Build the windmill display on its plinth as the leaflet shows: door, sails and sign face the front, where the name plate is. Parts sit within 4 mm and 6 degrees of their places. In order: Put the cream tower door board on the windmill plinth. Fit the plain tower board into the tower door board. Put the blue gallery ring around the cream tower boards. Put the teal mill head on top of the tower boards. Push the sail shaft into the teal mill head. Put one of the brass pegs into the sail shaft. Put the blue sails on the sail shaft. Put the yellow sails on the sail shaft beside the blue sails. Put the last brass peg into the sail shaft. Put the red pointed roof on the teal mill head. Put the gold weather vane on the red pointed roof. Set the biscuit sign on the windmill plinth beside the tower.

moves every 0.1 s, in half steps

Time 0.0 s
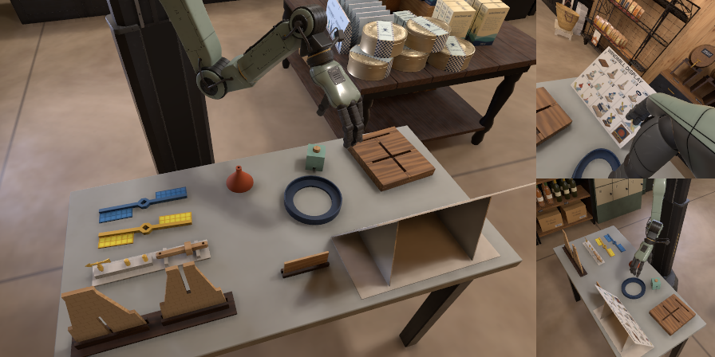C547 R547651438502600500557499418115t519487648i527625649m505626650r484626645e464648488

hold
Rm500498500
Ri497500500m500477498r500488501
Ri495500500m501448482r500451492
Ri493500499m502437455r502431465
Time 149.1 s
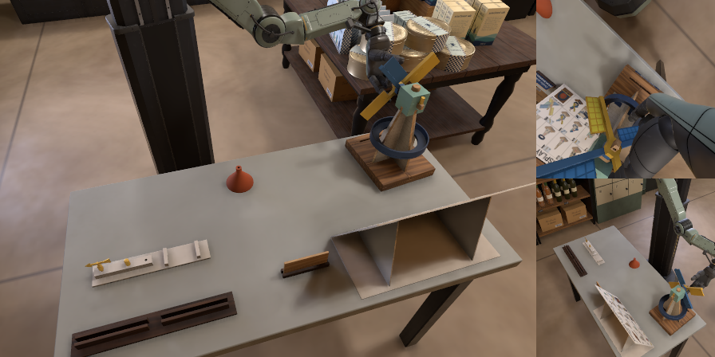C547 R597654494536500407498600500082t520488648i520625648m508552590r487548579e500626523

R496500499t499506501i500498501
R477502493504504495500t500509501i500495501
R453506483507510490500t500511501i500492502
R432510470512514487500t500511500i500492500
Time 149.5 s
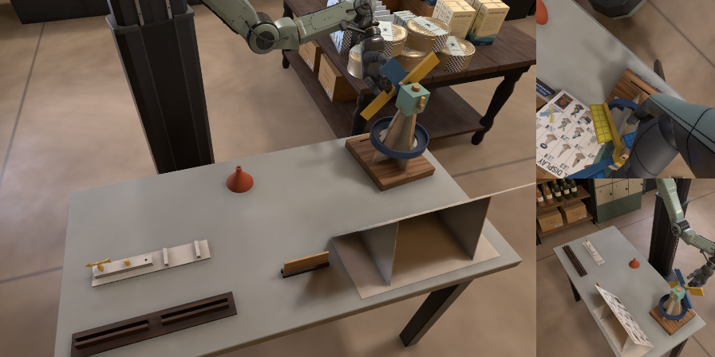C547 R591655492532502405502600503069t520497649i520616651m508552590r487548579e495630522

R416510461515516486500t500511500i500494499
R411512456515518484500t500511500i500495499
R410512451516520482500t500511500i500494499
R413512448515522484500t500511500i500492500
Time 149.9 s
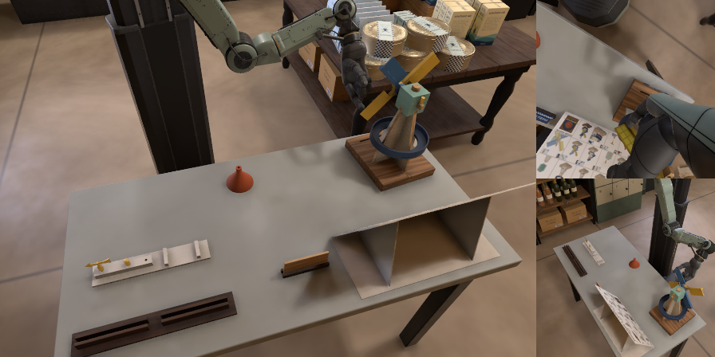C547 R569658481520513403517597516048t520512649i520607650m508552590r487548579e479642514

R415514444515522484500t500510500i500490500
R415514442515522484500t500510500i500490500
R415512442517522484500t500508500i500490500
R418512441518524483500t500508500i500490500
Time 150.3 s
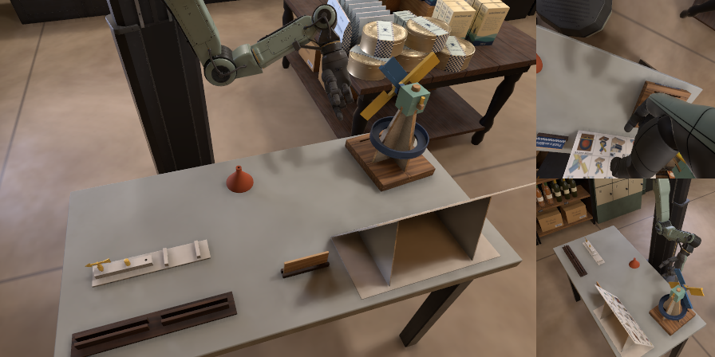C547 R552661470508523403530592525032t520523649i520595650m508552590r487548579e464649506

R418514439518524483500t500509500i500489500
R418514439518522483500t500508500i500489500
R419514437518522483500t500502500i500495500
R421514438518524483500t500503500i500495500
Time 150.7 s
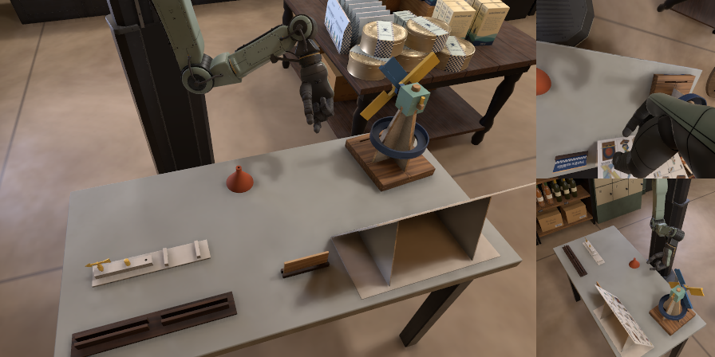C547 R531665454495539408549581532017t520531649i520583650m508552590r487548579e448653501

R421514438519524481500t500502499i500496499
R421516438518522483500t501510497i502488497m500500497r500500498
R423516438518522483500t500499500i500499500m500501500r500500501
R425514443516520482500t500505499i500495499m500500499r500500499
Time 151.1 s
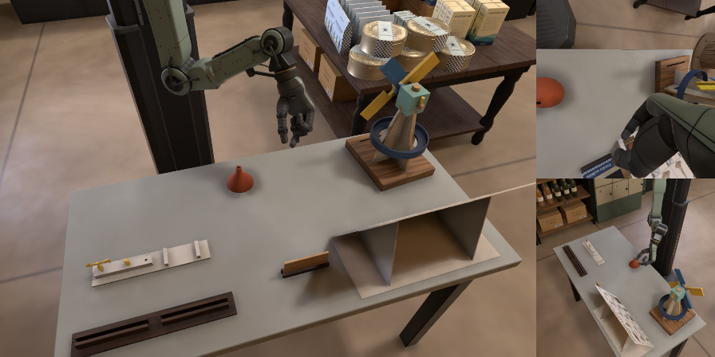C547 R516669443487552416564569533008t520537647i521575649m508552588r487548579e434654501

R431514447514520483500t501511497i501490497m500500497r500500497
R434514450511518485500t500498501i500502501m500500501r500500501
R437512453511516485500t499493502i499507502r500500502
R439512454510516486500
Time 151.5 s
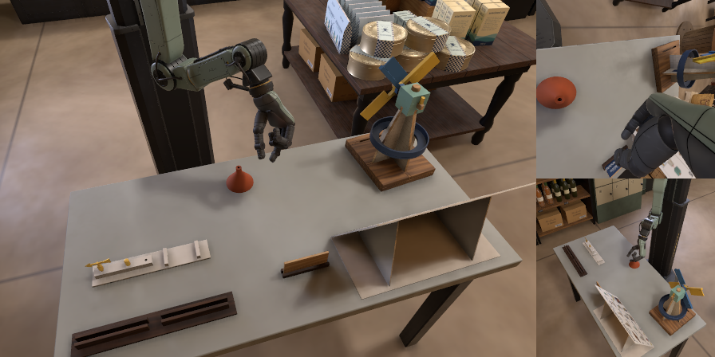C547 R501672432484563424577556531008t520537648i521576650m508552589r487548579e426654507

R439512454510516486500
R440512456510514486500
R440512458508514488500
R438512456508516488500
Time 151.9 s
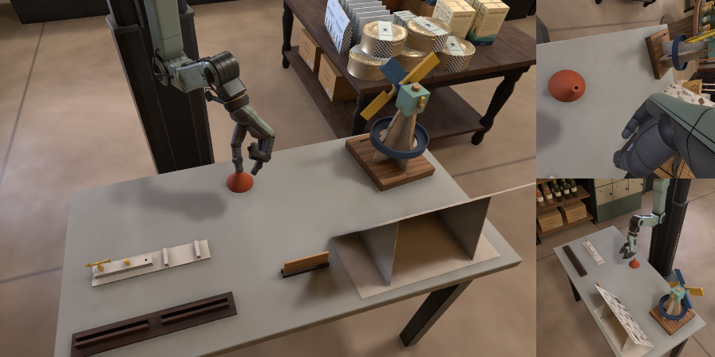C547 R487675422483571432585545526013t519534649i521578650m508553590r487548580e425653512

R436512455508516488500
R436512455508514488500
R436514457508514488500
R434514457508514488500
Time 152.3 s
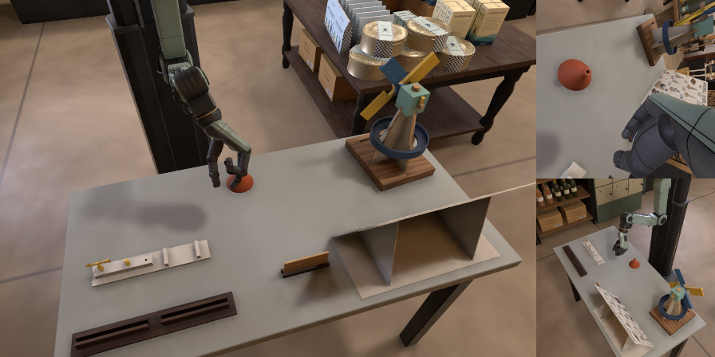C547 R471679411484578440593532518013t519534649i521578650m508553590r487548580e429653512

R431514453508516488500
R426514450509516486500
R422516447509516486500
R418516445509516486500
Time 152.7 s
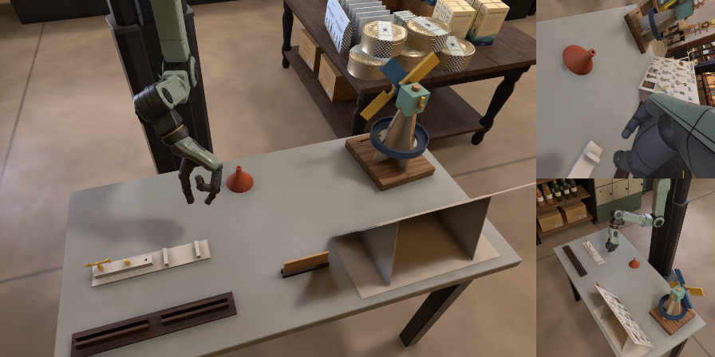C547 R454683400488584447598520509013t519534649i521578650m508553590r487548580e433654506

R415516444509518486500
R413518444509518486500
R411520443509516486500
R411520443509516486500
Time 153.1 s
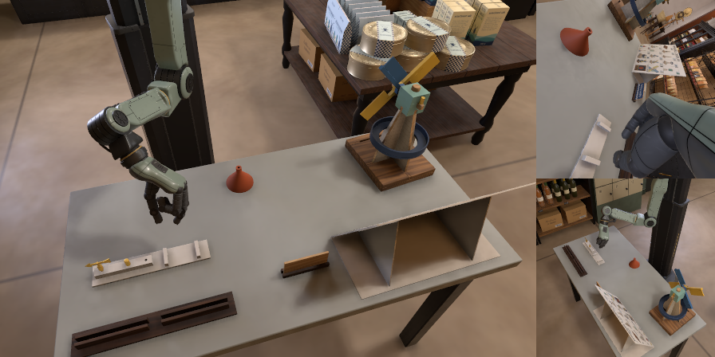C547 R437687389492588454600509499013t519534649i521578650m508553590r487548580e430653492

R412520446509516486500
R412520446509516486500
R416520447508516488500
R423522451508516488500
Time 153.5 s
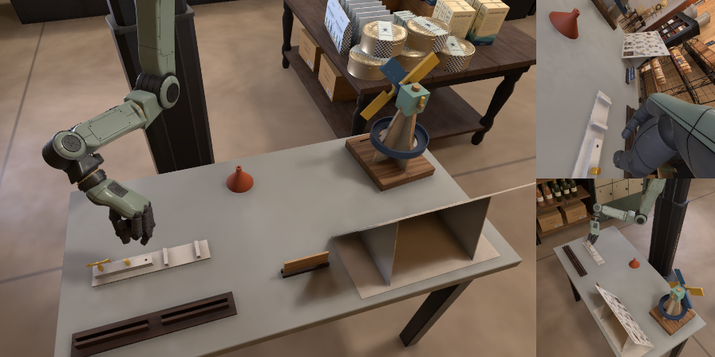C547 R416692376498592462599496486013t519534649i521578650m508553590r487548580e422650477

R440522463507514490500
R467524479504510493500
R488522492
R498518499500502500500
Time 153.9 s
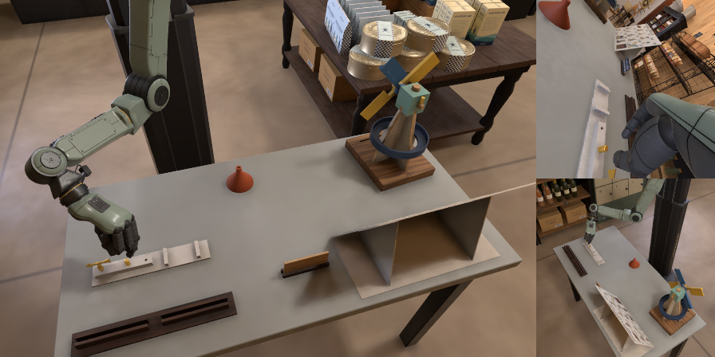C547 R409697371501594465598491480013t519534649i521578650m508553590r487548580e416647470

R500512500
R500508500
R500506500
hold
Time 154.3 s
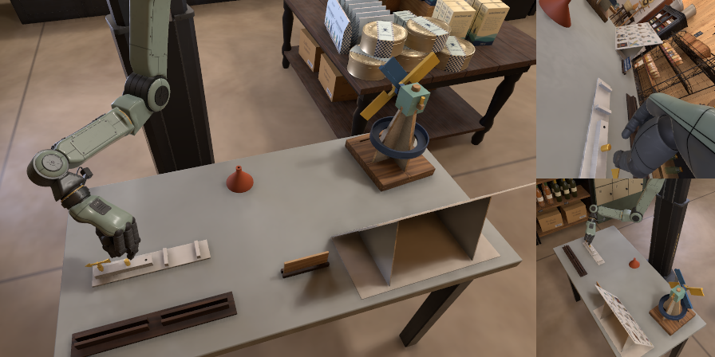C547 R409699371501594465597491479013t519534649i521578650m508553590r487548580e417647470

hold
R501518504
R501536504501500503500
R499540502
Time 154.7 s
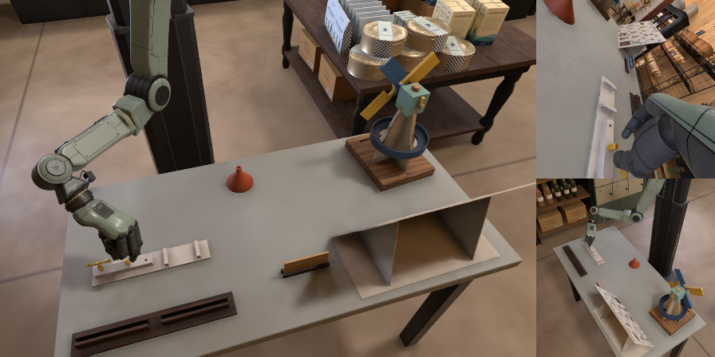C547 R409704372500594465598493479013t519534649i521578650m508553590r487548580e417648470

R500534500500500500500
R499520502
hold
hold
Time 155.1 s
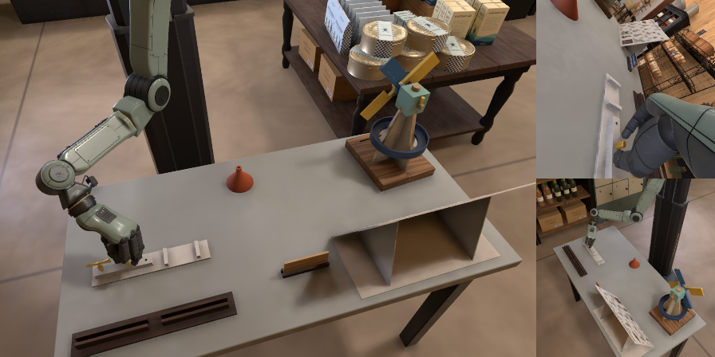C547 R409708372500594465598492479013t519534649i521578650m508553590r487548580e417648470

hold
Rt500502500i500499500
Rt500506500i500496500
Rt500505500
Rt500504500i500496500
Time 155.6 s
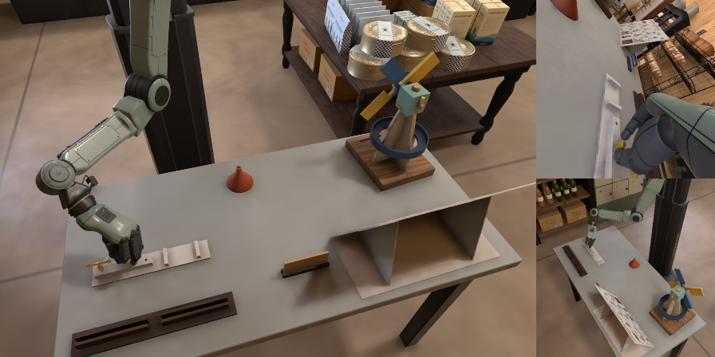C547 R409708372500594465598492479006t519539649i521575650m508553590r487548580e417648470

Rt500504500i500496500
Rt500504500i500496500
Rt500504500i501496500
Rt500504500i501496500
Rt500501500i500499500
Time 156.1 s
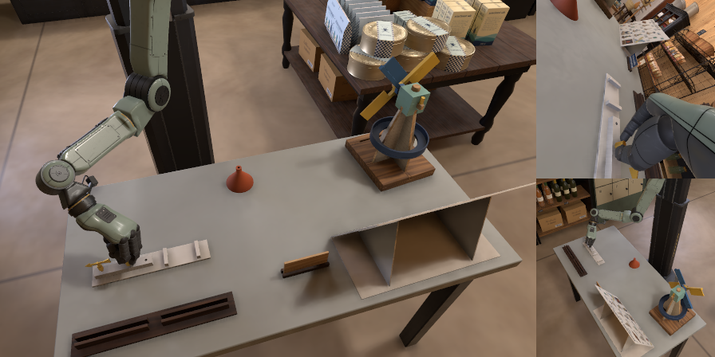C547 R409708372500594465598492479000t520543649i522571650m508553590r487548580e417648470

Rt500504498i500495498m500500498r500500499
Rt501508497i501492497m500499496r500500496
Rt501510497i502491497
R500496500m500500496r500500496
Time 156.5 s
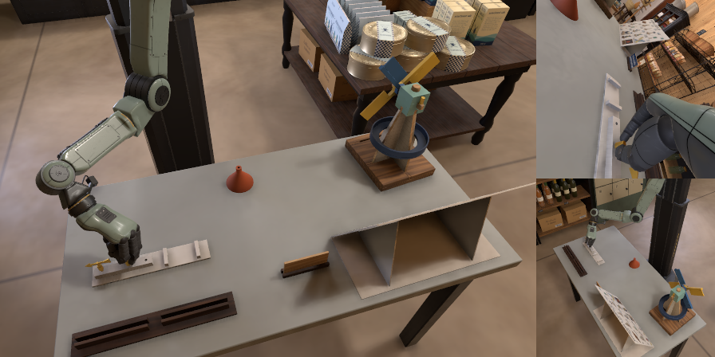C547 R409708372500594465598492479000t520543648i522569650m508552586r487548576e417648470

R500480500m500500496r500500497
R500464500m500500496r500500497
R501456498m500500496r500501497
R500458500
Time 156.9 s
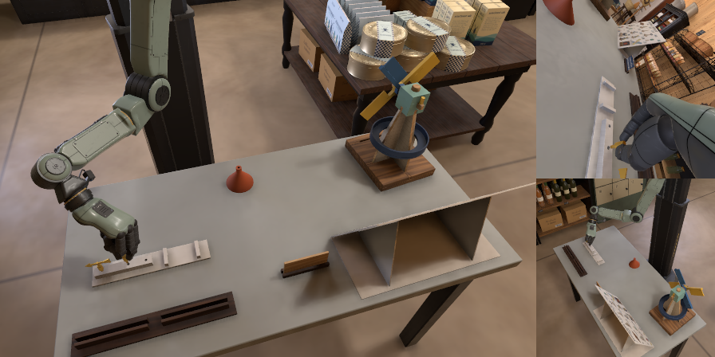C547 R409701372500594465598492479000t520544648i522570650m508552581r487549572e417648470

R500474500m500500496r500501497
hold
Rm500501497r500501497
hold
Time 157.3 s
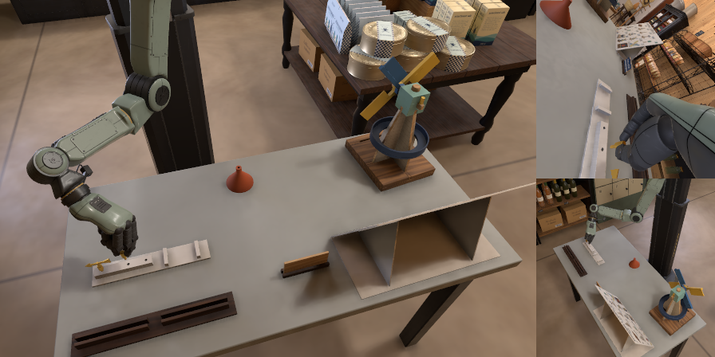C547 R409698372500594465598492479000t520544648i522570650m508553577r487550569e417648470

R504498501
R521490515500498500500m500501499r500501499
R542484532500496500500
R564476545500492500500
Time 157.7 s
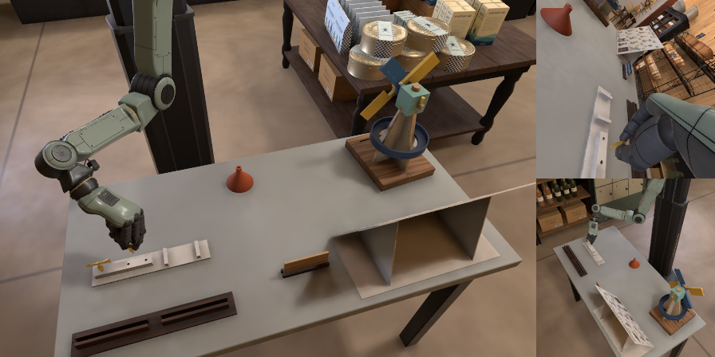C547 R416695377501594465598492482000t520544648i522570650m508554576r487551567e419649474

R578470553498490499500
R585468556499490497500
R588470554501488498500
R588470552501488498500
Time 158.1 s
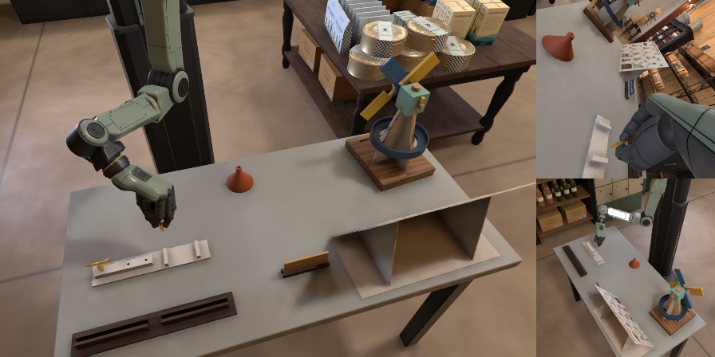C547 R432689388503593464599492489000t520544648i522570650m508554576r487551567e427653486

R588468552501488498500
R588468554501488498500
R588468554501488496500
R588470554499488496500
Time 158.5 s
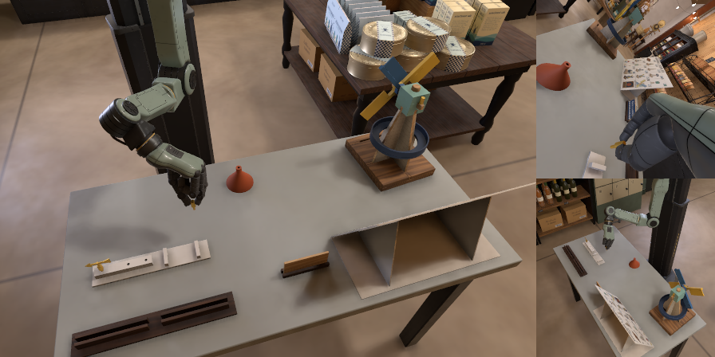C547 R454681401507593465600492498000t520544648i522570650m508554576r487551567e432654497

R587470556499488497500
R585470558501488498500t502509497
R585468558501488496500
R584468560499488496500
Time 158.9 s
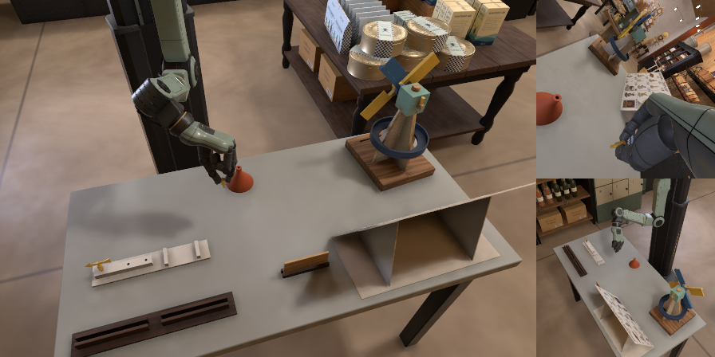C547 R471675413510593465599491506000t520544648i522570650m508554576r487551567e433654506

R584470561499490496500
R582470561501490496500
R581468563501488498500
R581468563501488498500
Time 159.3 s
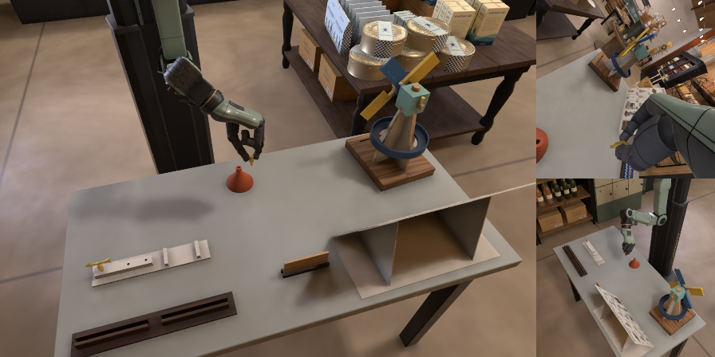C547 R491667429513593466599491514000t520544648i522570650m508554576r487551567e430653511

R581470563499490496500
R579470564499490496500
R577470563501488498500
R577470562501490498500
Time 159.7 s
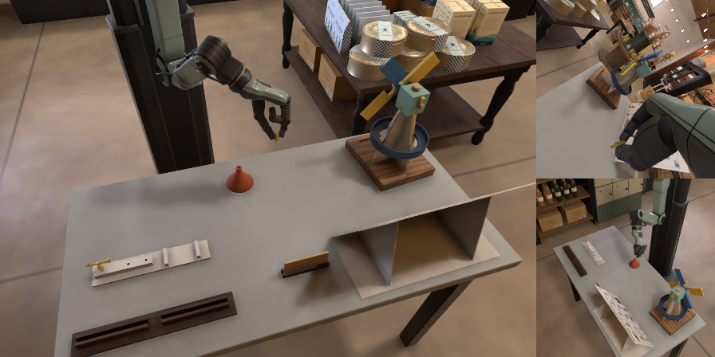C547 R509660443516593466597491522000t520544648i522570650m508554576r487551567e427653510

R580470560501490496500
R581470563499490496500
R581468563499490497500
R583468563501488498500
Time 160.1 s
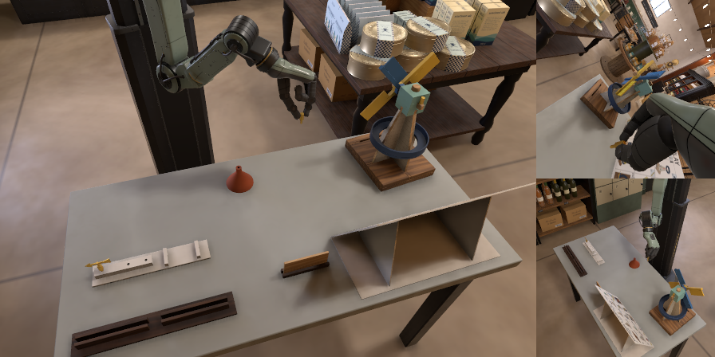C547 R526654457519592467595490528000t520544648i522570650m508554576r487551567e430654504

R585470562501488498500
R587470558501490498500
R587468556501490498500
R590468555501490498500
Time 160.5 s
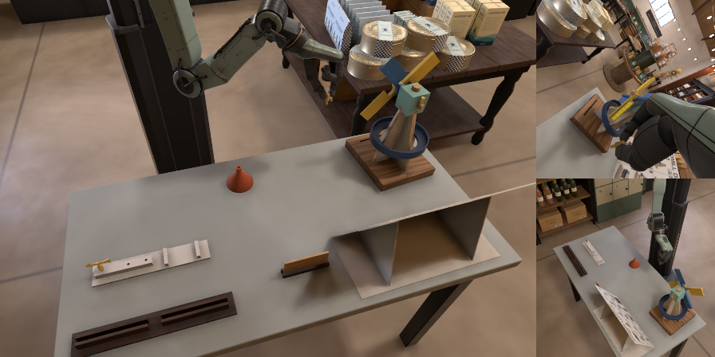C547 R545647470522592468593490535000t520544648i522570650m508554576r487551567e444653497

R592468554501490498500
R593470550500488500500
R595470546500488500500
R596470540501490498500
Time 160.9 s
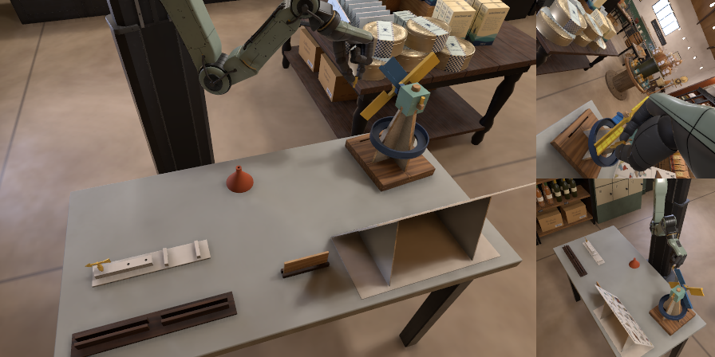C547 R566640481524592469590491543000t520544648i522570650m508554576r487551567e464649495

R598470536501490498500
R601472533500488500500
R602474527500488500500
R595482519501488498500
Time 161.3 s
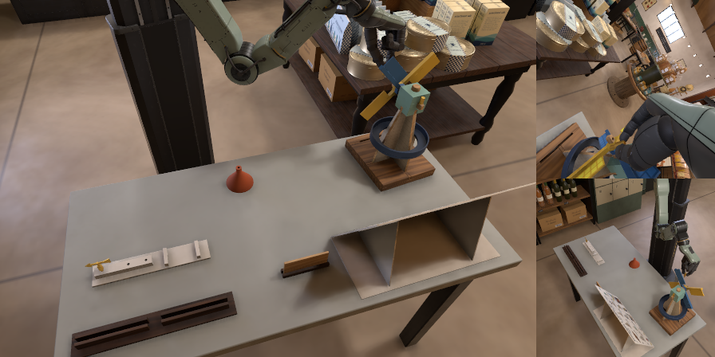C547 R588635489525592471586492550000t520544648i522570650m508554576r487551567e483640495

R579494510501488498500
R548512500499492497500
R520526496
R504528495
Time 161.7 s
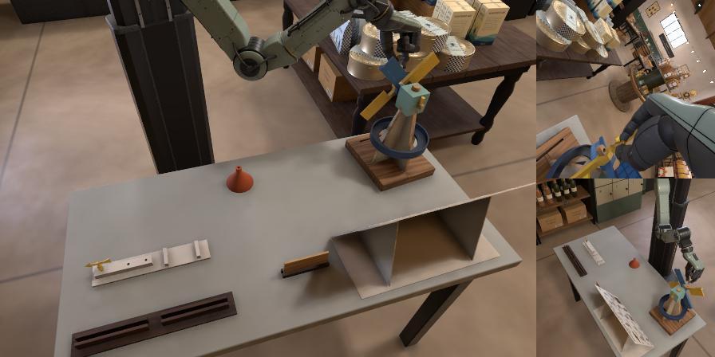C547 R597638489527592472584492554000t520544648i522570650m508554576r487551567e490636494

R499520496
R501514496
R503508499
hold
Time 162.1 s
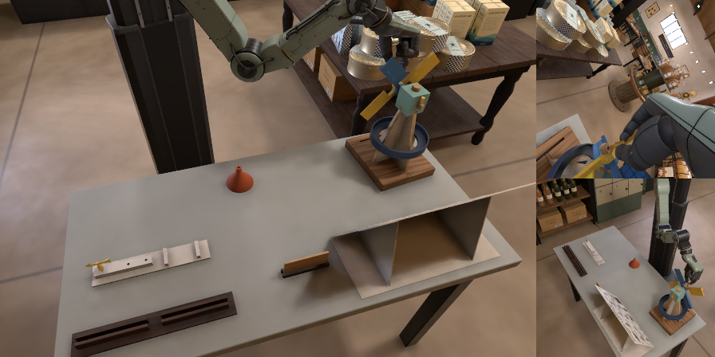C547 R597641489527592472584492554000t520544648i522570650m508554576r487551567e488637494

hold
hold
R497500497502498501500
R497502495
R499506496502500501500
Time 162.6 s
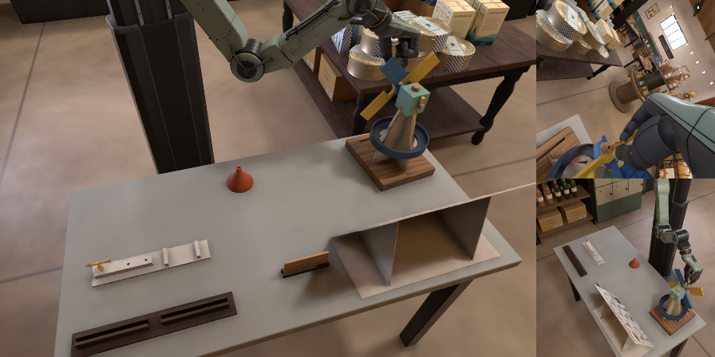C547 R596641488527592473583492555000t520544648i522570650m508554576r487551567e488638494

R499506497
R498506499
R500506500
R500506500
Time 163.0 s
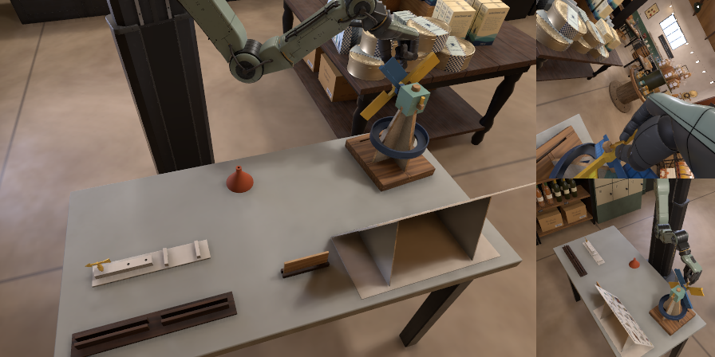C547 R596643488527592473583491554000t520544648i522570650m508554576r487551567e487638494

R500506500
Rt503509497
hold
hold
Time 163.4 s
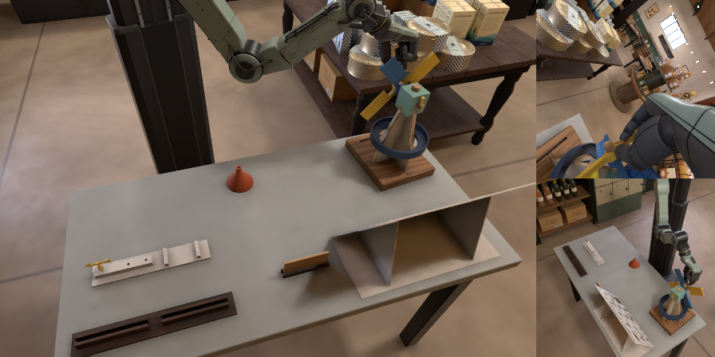C547 R596644488527592473583491554000t522544648i522570650m508554576r487551567e487638494

R500508500
R500516500t500508498
R498512499t500505499i500494498
Rt499503499i499497499m500500501r500500501
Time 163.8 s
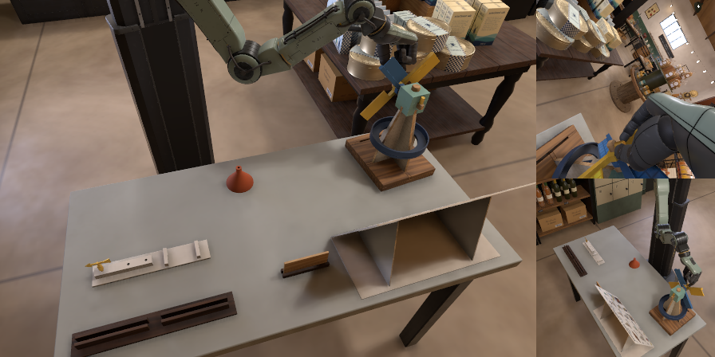C547 R596646488527592473583491554000t521543648i522570650m508554576r487551567e486639494

Ri500497499m500499503r500499502
R500500500m500499504r500499503
Rt500503499i500497499m500500502
Rt500501500i500499500m500501499r500501499
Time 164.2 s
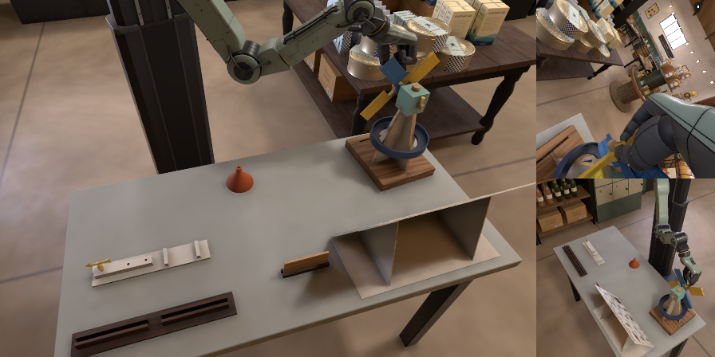C547 R596646488527592473583491554000t521543648i521570650m508553579r487550570e485639494

Rt500499500i500501500m500500498r500501498
Rm500500498
Rt500499500i500501500
Ri500501500
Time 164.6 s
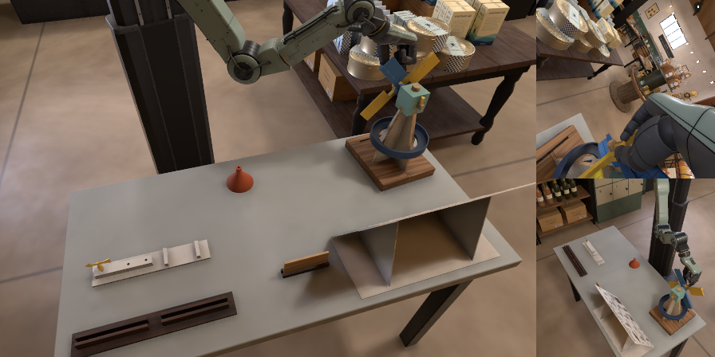C547 R596646488527592473583491554002t521542648i521572650m508554577r487551568e485639494

Rt500497500i499503500
Rt500493500i499507500m500500502r500499503
Rt500489500i499510500m500500505r500499506
Rt499491500m500499505r500499506
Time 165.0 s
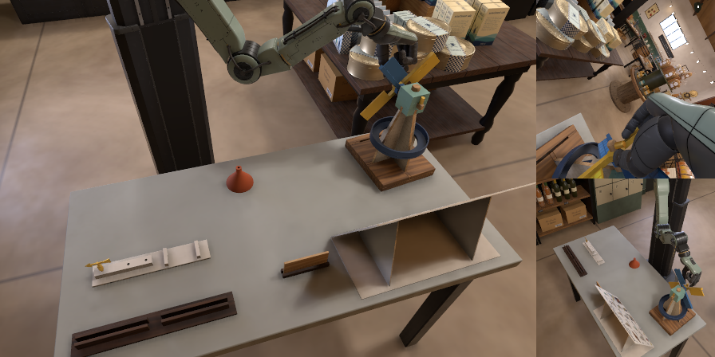C547 R596646488527592473583491554012t520535648i521579650m509554579r487550571e485639494

Rm500497506r500499506
Rm499498505r500498505
R500496500m499499504r500499504
R498478508m500500503
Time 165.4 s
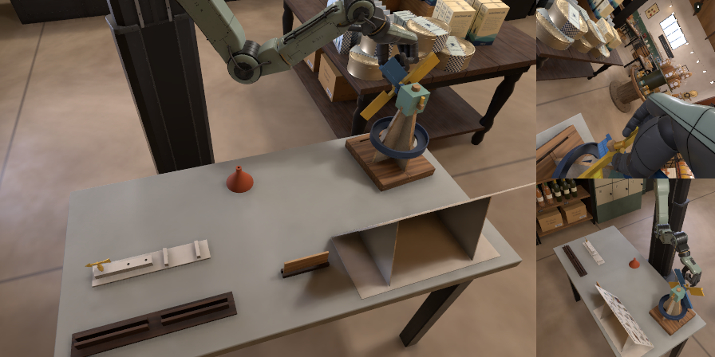C547 R596645488527592473583491554018t520530648i520583650m508551586r487549579e486639494

R493458515m500500503r500500501
R488448526m500501502
R478454529502502501500m500501502
R453484511506504500500m500501501
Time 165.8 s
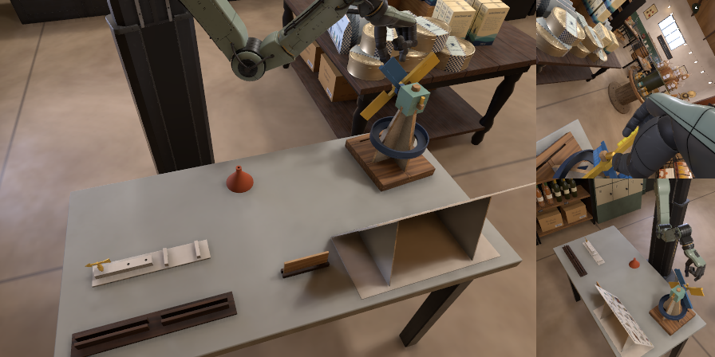C547 R592635493528593474584490553019t520530648i520583650m508552589r487549579e488637495

R424518487511508499500m500501501
R410534472511510499500
R407538469511510499500
R409542468513510500500
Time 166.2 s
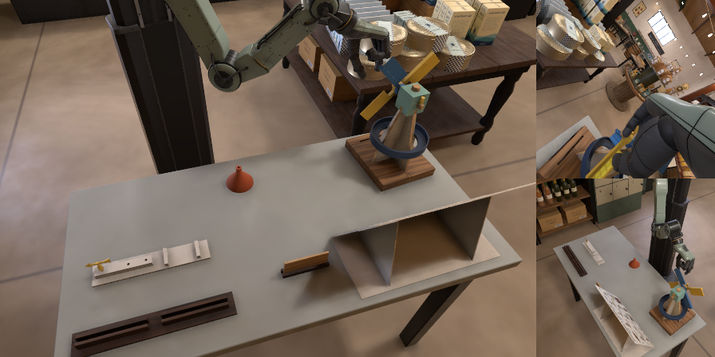C547 R575641489527594479587485547019t520530648i520583650m508552589r487549579e471646494

R412544467515510500500
R411546464516510501500
R411544462516510503500
R412544460516510503500
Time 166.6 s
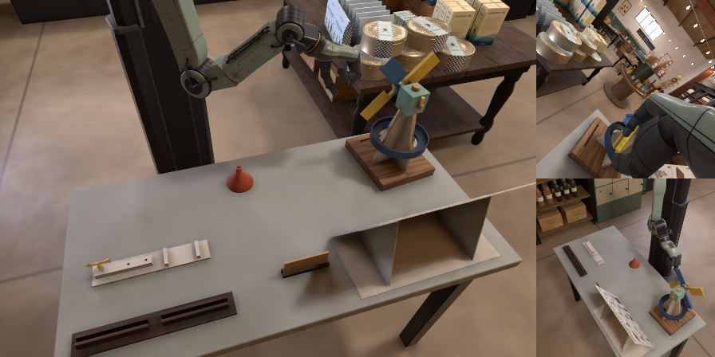C547 R556651481526596488590480539019t520530648i520583650m508552589r487549579e450652495

R414544459518510503500
R414544459517512505500
R415544457517512505500
R415544457519512506500
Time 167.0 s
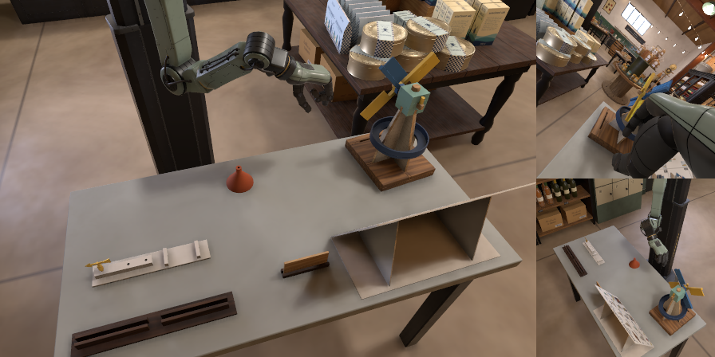C547 R534661471524597501594477527019t520530648i520583650m508552589r487549579e434654501

R415544457519512508500
R415542457518512510500
R415542457516514509500
R415544457514514509500
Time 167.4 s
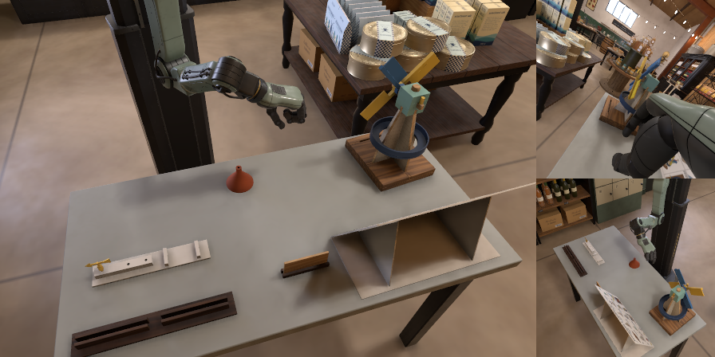C547 R515670462520597512597479514019t520530648i520583650m508552589r487549579e427654509

R414544459514512509500
R412542458514512509500
R412542458512512508500
R412544460510510509500
